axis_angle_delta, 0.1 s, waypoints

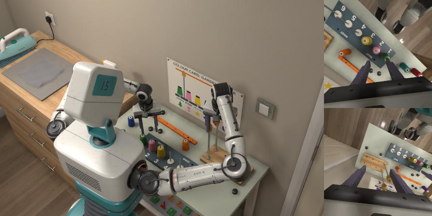R 442 -310 327, 8 1 -100, -14 99 0, 90. L 427 67 138, 0 -1 -100, -67 74 -1, 58. Base. Camera -547 -761 1554, 57 43 -70, 56 -83 -6

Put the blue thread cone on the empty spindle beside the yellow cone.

right position: 0.0 0.0 0.1
left position: 2.8 6.7 -1.0; rotation: 0.89 0.44 0.08 0.4
base: 0.0 0.0 0.0
